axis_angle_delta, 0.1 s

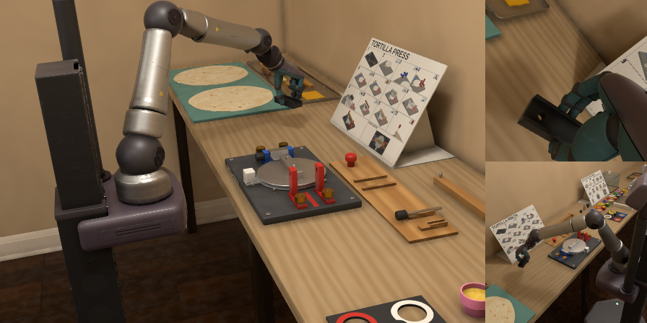R 570 364 103, -1 0 -100, 95 33 -1, 31, tips 15 23 124, 23 69 125, 6 69 126, -10 43 56, -22 42 51. Base. Camera -25 -1412 682, 22 90 -39, 96 -26 -7

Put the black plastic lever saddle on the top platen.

position: 0.0 0.0 0.0; gripper: 1.6; thumb: 0.1 1.5 -0.3; index: -0.1 -0.7 -0.2; middle: 0.0 -0.8 -0.3; ring: 0.0 -0.1 0.0; little: 0.1 0.0 0.0
base: -0.1 -4.8 -0.1
